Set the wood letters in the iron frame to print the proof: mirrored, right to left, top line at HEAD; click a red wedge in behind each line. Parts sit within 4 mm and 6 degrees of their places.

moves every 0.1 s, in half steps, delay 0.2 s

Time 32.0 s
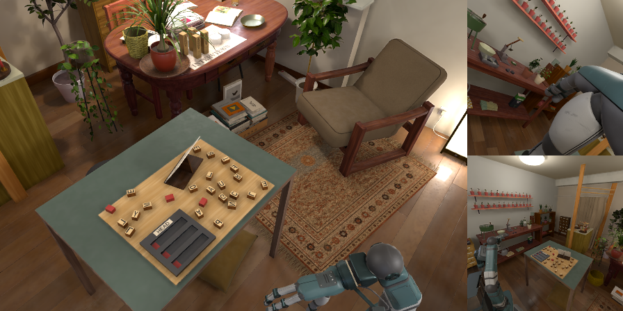C546 R537706331454588488413452487096t515488623i521606624m504606625e622754352

hold
Rm500498500
Ri498500500m500481499
Ri496500500m500456485
Ri495500500m501445462
Rm502459456
Ri498500500m502482469
Rm501496487
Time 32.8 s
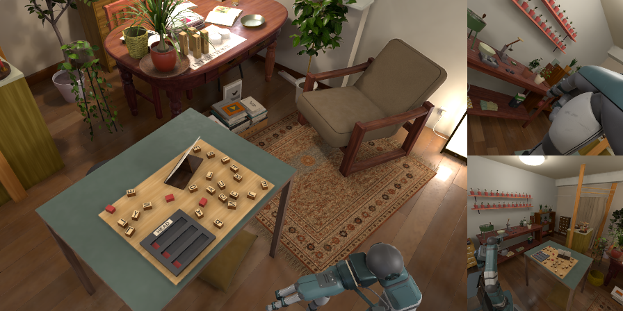C546 R537706331454588488413452487076t515488623i517605624m505553599e622754352

Rm500499494
Rm500500495
R500498500
R500492500e500492500
R500484500e502482501
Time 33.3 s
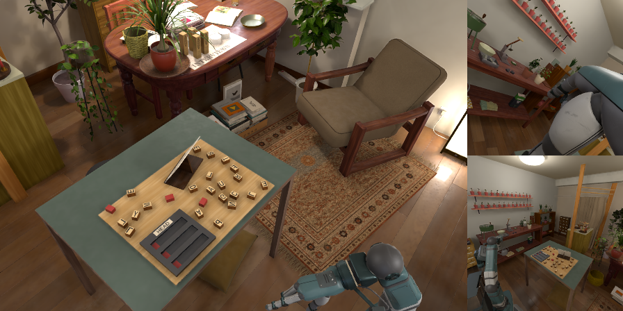C546 R537705331454588488413452487072t515488623i516605624m506543575e622754352

R500474500e503474499
R500466500e502466501
R500460500e500460500
R500454500e494456498
R500446500e483454496
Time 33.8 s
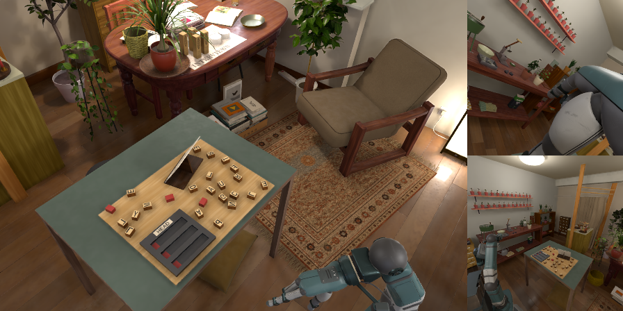C546 R537699331454588488413452487072t515488623i516605624m506544574e622749352

R500448500e487454498
R500454500e496456499
R502456501e500458500
R500458500e500458500
R500460500e504460501
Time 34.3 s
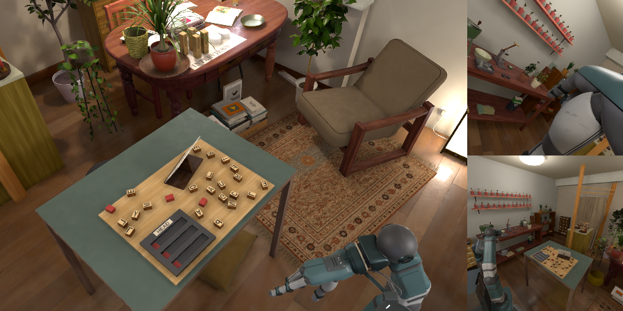C546 R537686331454588488413452487072t515488623i516605624m506544574e619737351

R500460500e503458499
R500460500e503458499
R500458500e500458500
R500458500e502458501
R500456500e498458499
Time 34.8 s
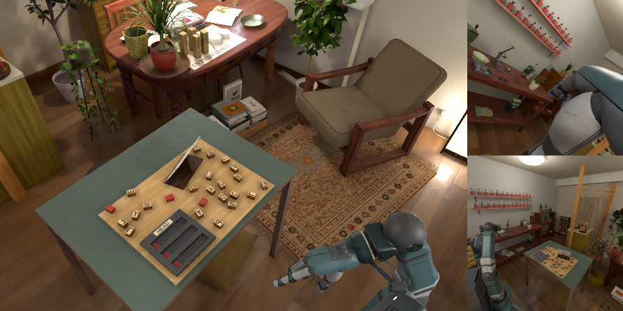C546 R537675331454588488413452487072t515488623i516605624m506544574e620726351

R500458500e500458500
R500460500e503460499
R500460500e504460501
R500458500e500458500
R500460500e502458501
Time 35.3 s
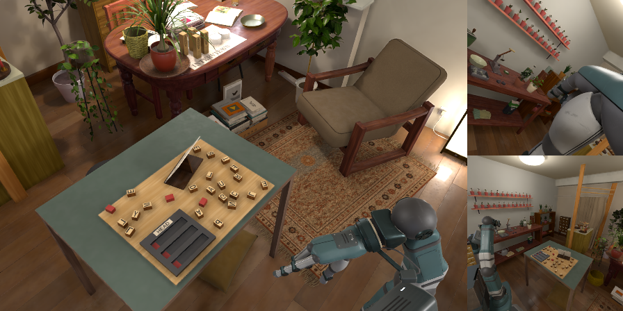C546 R537663331454588488413452487072t515488623i516605624m506544574e619715351

R500458500e500458500
R502456501e500458500
R500456500e500458500
R500458500e502458501
R500460500e504458501
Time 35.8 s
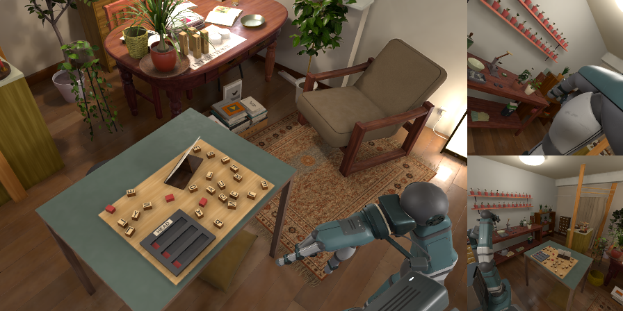C546 R537652331454588488413452487072t515488623i516605624m506544574e619703351

R500458500e503458499
R500456500e498456499
R500456500e498458499
R500458500e502458501
R500460500e504458501
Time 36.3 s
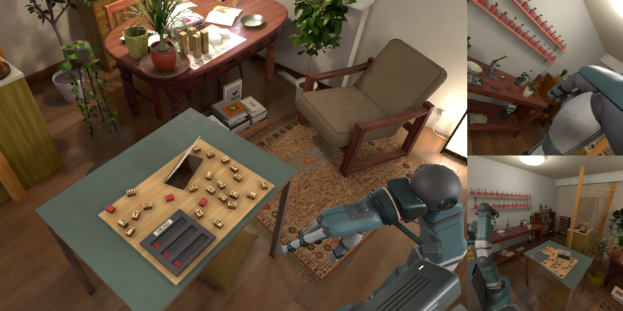C546 R537641331454588488413452487072t515488623i516605624m506544574e620692351

R500462500e509460501
R502468501e518462502
R502476501e515470503
R500486500e506484502
hold
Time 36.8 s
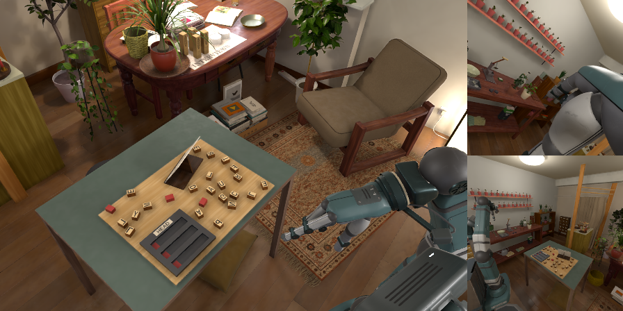C546 R537631331454588488413452487072t515488623i516605624m506544574e622681352

R500498500
hold
hold
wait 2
R500494500
R500488500e500488500
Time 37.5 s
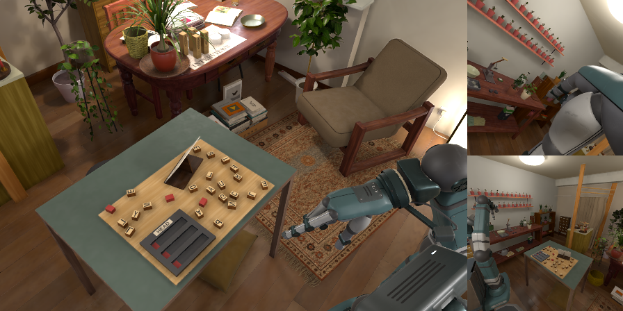C546 R537630331454588488413452487072t515488623i516605624m506544574e622679352

R500480500e504478501
R502472501e504470501
R500464500e500464500
R498456499e496458499
R500450500e489454498
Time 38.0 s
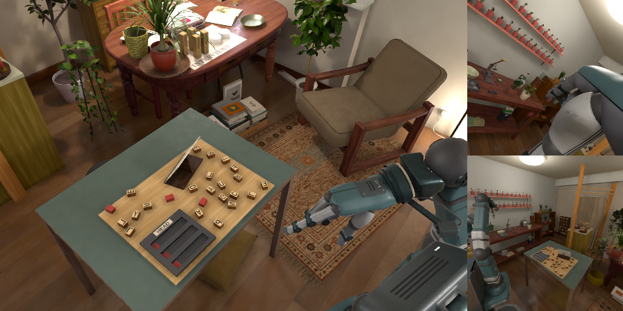C546 R537626331454588488413452487072t515488623i516605624m506544574e622675352

R502446501e483454496
R500452500e491456499
R500456500e497458501
R500460500e503460499
R500460500e502460501
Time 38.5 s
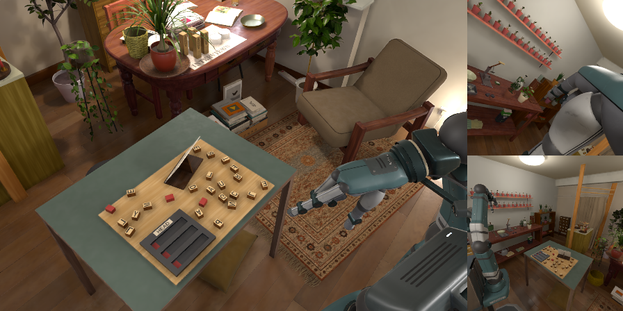C546 R537613331454588488413452487072t515488623i516605624m506544574e620663351

R500458500e498458499
R500458500e500458500
R500458500e500458500
R500458500e502458501
R500456500e498458499
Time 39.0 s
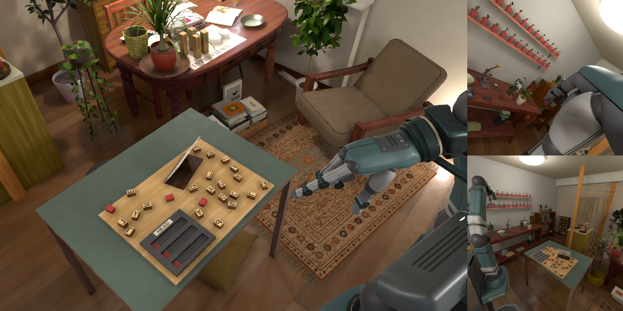C546 R537602331454588488413452487072t515488623i516605624m506544574e619652351

R500458500e500458500
R500460500e504460501
R502458501e500458500
R502458501e500458500
R500460500e503458499
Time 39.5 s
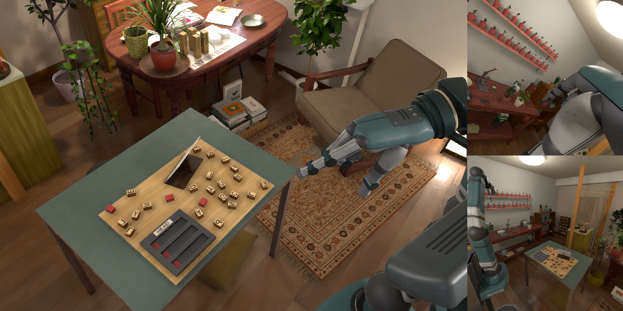C546 R537590331454588488413452487072t515488623i516605624m506544574e620641351

R500458500e502458501
R500456500e498458499
R500460500e502458501
R500460500e503460499
R500458500e500458500
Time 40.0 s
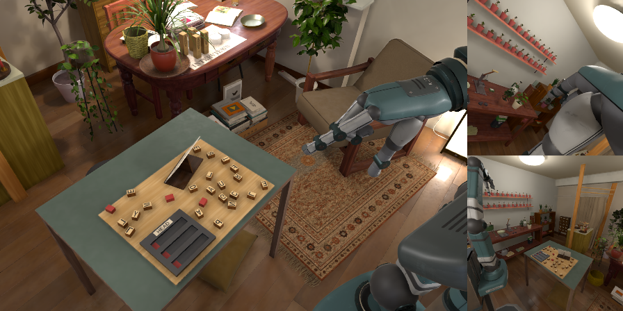C546 R537579331454588488413452487072t515488623i516605624m506544574e619629351

R500456500e498458499
R500456500e498458499
R500458500e500458500
R500460500e502458501
R500460500e504458501
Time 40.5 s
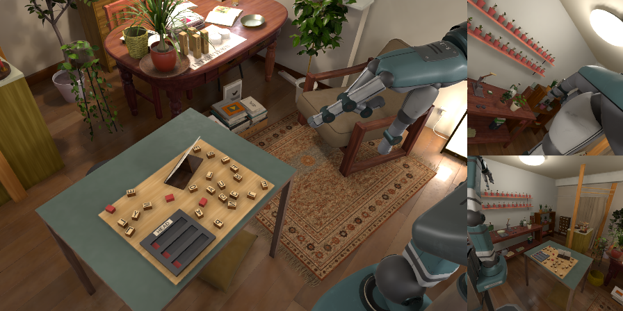C546 R537568331454588488413452487072t515488623i516605624m506544574e619618351

R500460500e504458501
R500464500e509460501
R502470501e518462502
R502476501e513472502
R502486501e504484501
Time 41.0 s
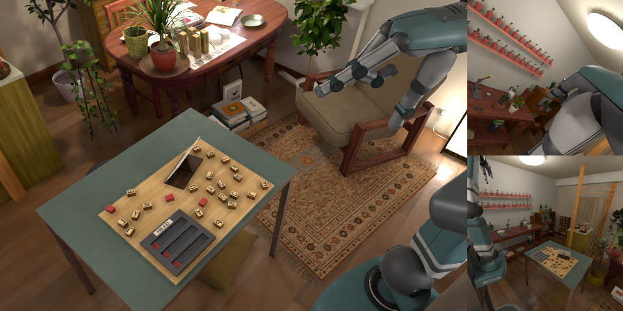C546 R537557331454588488413452487072t515488623i516605624m506544574e621607352

R500494500e498496499
hold
hold
hold
B500500502
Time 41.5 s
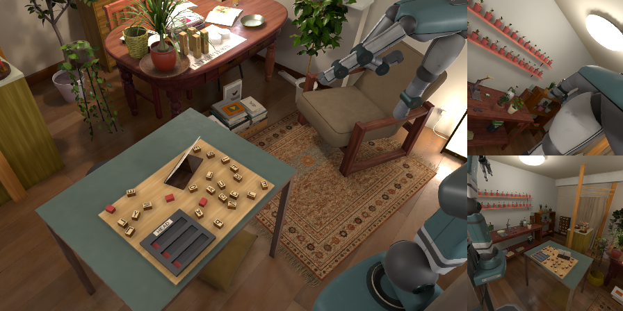C546 R537554331454588488413452487072t515488623i516605624m506544574e622603352

B500500511
B500500527
B500500544
B500500558
R500500497 B500500565
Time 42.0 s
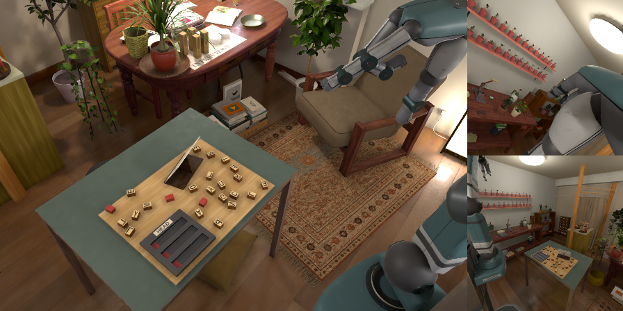C546 R537554328454588486414452483072t515488623i516605624m506544574e622603352

B500500566
B500500561
B500500550
B500500535
B500500518
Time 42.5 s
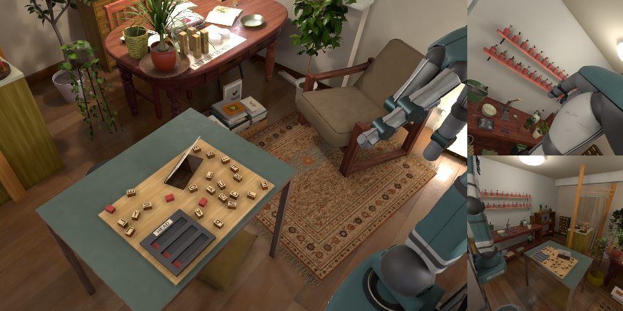C546 R541554310459588475420452464072t515488623i516605624m506544574e618603354

R500498503 B504500505
B513500499
B525500498
B537500499
B547500499
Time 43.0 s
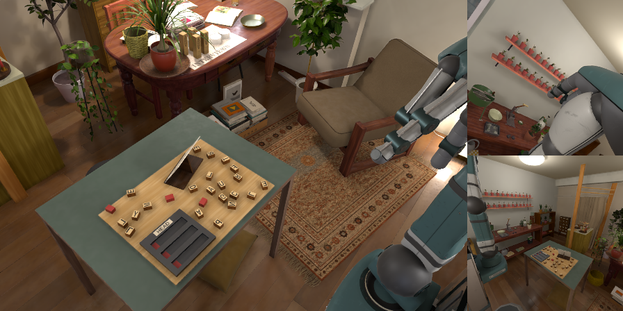C546 R541554308460588474422452460072t515488623i516605624m506544574e615603355

B555500500
B562500500
B565500500
B566500500
B565500500
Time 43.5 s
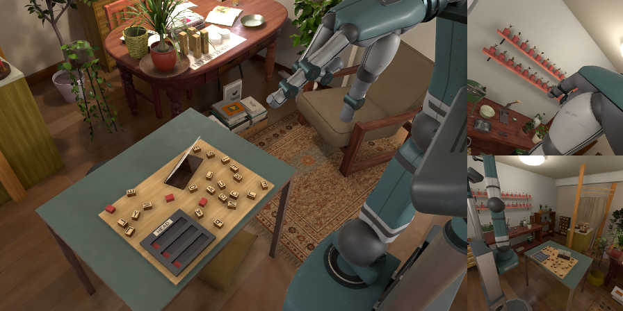C546 R519554328460588474422452460072t515488623i516605624m506544574e595603372

B561500500
R502500499 B556500499
B548500499
B538500500
B527500500
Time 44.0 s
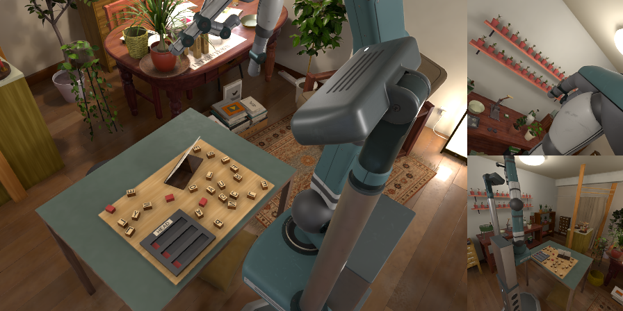C546 R494554350460588474422452460072t515488623i516605624m506544574e570603395

B515500500
hold
hold
hold
hold
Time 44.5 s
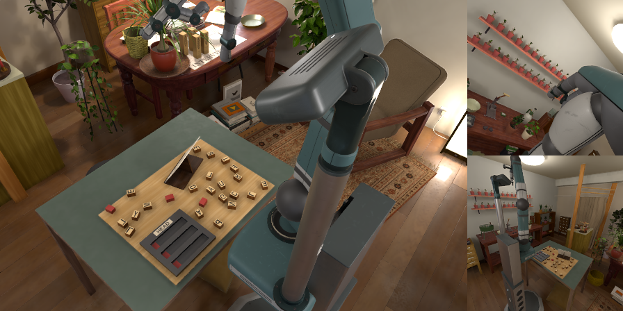C546 R486554356460588474422452460072t515488623i516605624m506544574e561603403

hold
E493505
E470523
E439547
E413567
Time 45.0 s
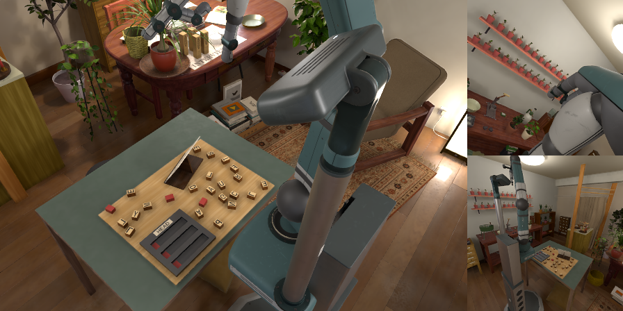C546 R487554356460588474422452460072t515488623i516605624m506544574e561603403

E405574
E420562
E450539
hold
hold
